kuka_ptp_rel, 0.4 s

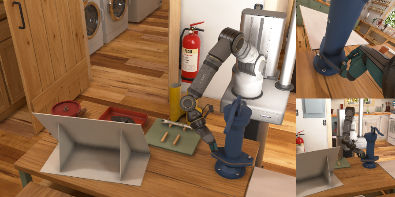R joints 19 41 -5 96 -116 -57 86, 508 -32 75, -16 36 -92, 82 57 8, 3, tips 14 26 90, 16 48 91, 6 36 54. Torso joints 564. Base. Camera 1646 207 1035, -77 -36 -53, -41 91 -2

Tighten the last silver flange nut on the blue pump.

PTP_REL {A1 -3.62, A2 -10.02, A3 3.04, A4 18.23, A5 44.25, A6 23.83, A7 -8.06}
GRIP(0.0)
SET_thumb({thumb_x 0.6, thumb_y 1.7, thumb_z 0.2})
SET_index({index_x 0.3, index_y -2.0, index_z -0.1})
SET_middle({middle_x 0.0, middle_y 1.0, middle_z -0.4})
